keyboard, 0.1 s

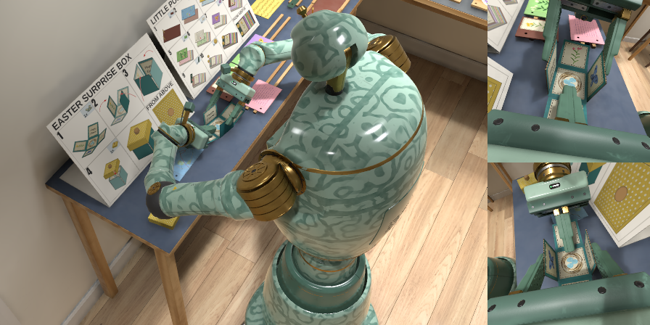R -74 1412 1214, -52 62 -58, -75 0 67, 72. L -100 1448 1185, 55 57 61, 75 -1 -66, 0. Base. Camera 1464, 0 81 59, 100 0 0

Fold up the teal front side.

R> d3 w1 i1 z38
